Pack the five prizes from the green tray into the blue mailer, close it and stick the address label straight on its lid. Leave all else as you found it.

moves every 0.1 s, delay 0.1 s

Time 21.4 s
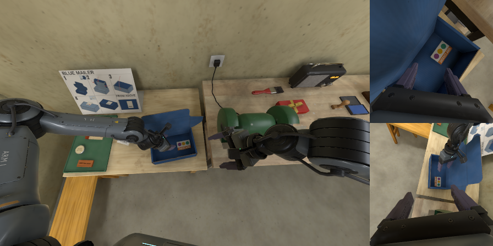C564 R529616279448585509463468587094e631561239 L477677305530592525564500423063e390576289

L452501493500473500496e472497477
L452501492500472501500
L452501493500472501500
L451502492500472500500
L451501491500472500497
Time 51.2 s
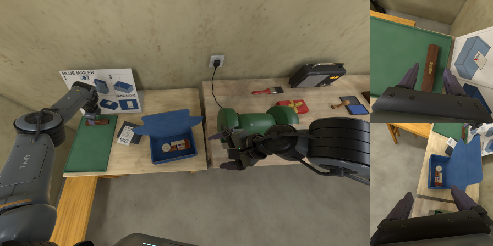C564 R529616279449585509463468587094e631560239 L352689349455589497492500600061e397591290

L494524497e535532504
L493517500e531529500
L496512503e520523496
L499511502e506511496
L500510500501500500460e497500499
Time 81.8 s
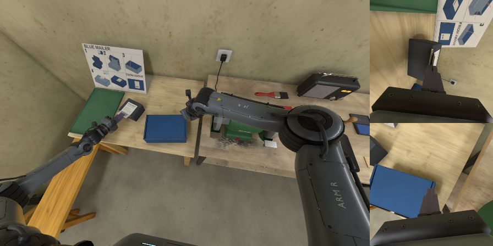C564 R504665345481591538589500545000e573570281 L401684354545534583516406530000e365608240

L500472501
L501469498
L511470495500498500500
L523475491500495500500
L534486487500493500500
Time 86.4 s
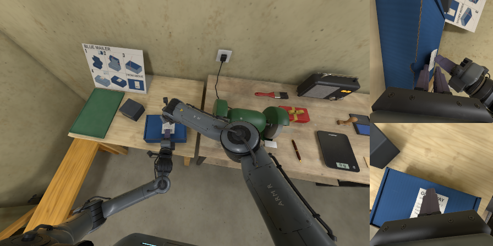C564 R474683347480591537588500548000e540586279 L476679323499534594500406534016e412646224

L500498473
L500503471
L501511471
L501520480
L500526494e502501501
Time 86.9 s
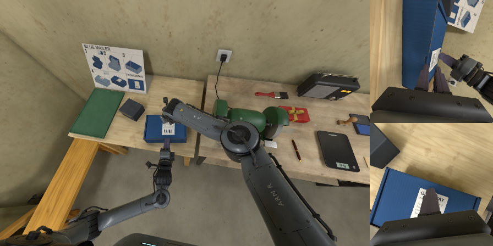C564 R474683347480591537588500548000e540586279 L476682307499534594500406534016e410646214

L500522506e502501507
L500511512
R501504496 L500503511
R501504489
R501505481
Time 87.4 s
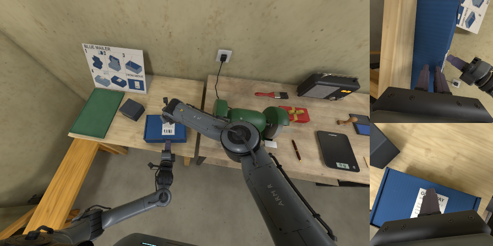C564 R474683347480591537588500548000e540586279 L476690310499534594500406534016e412647217

R500505476
R500505472e512496503
R500506470
R500506472
R500506471
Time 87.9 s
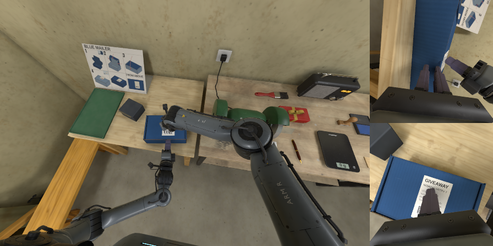C564 R474683335480590539588499547000e548584280 L476690310499534594500406534016e412647217

R500506470
R501506471
R500506476
hold
R500505492498500500500
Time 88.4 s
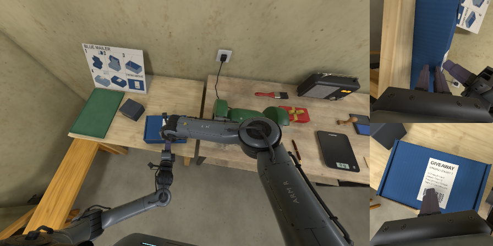C564 R474683324480590539588499547000e552584281 L476690310499534594500406534016e412647217

hold
hold
R501491496
R504476495498500500521 L500499499500500500503
R512465498500500500500 L498490490
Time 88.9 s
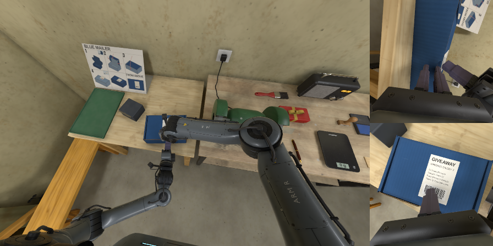C564 R474680322480591537588500547000e554581282 L476689310499534594500406534016e412647217

R520464495500500500540 L494481479499500500529
R526467492499500500540 L481477478499500500500e478491476
R530468492500500500540 L469473485500500500540e468486478
R530469491500500500540 L462472489501500500531e462481487
R530470491500500500540 L462473491501500500538e461478492
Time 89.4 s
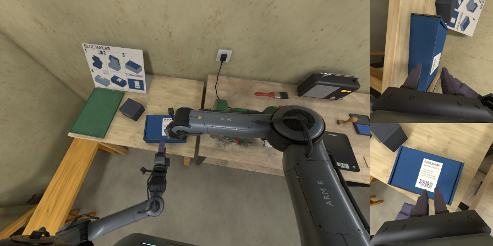C564 R486663319480590538588500547025e568571282 L468679302499535594500406535056e402643209

R529472492499500500540 L465476491e467478486
R525477493499500499540 L470479493e473480485
R514487496 L483488496
R504496499 L494496499
hold
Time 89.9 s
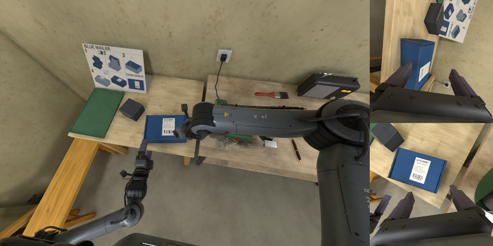C564 R499650315480591537588500547093e582561279 L451667298500534594500406534094e385632203

hold
hold
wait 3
L499501501
hold
L500500500
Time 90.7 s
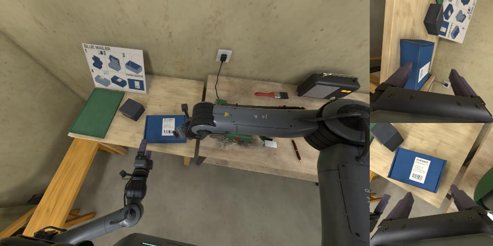C564 R499650315480591537588500547093e582561279 L451667298499534594500406534094e385632203

hold
hold
hold
hold
hold
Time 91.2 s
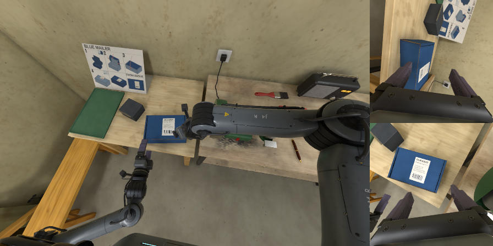C564 R499650315480591537588500547093e582561279 L451667298499534594500406534094e385632203

hold
hold
hold
hold
hold
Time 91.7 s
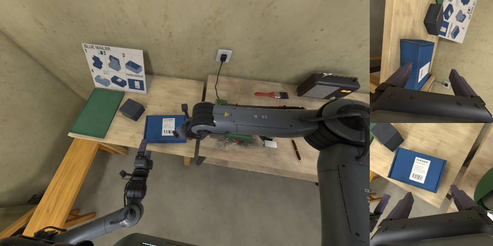C564 R499650315480591537588500547093e582561279 L451667298499534594500406534094e385632203

done
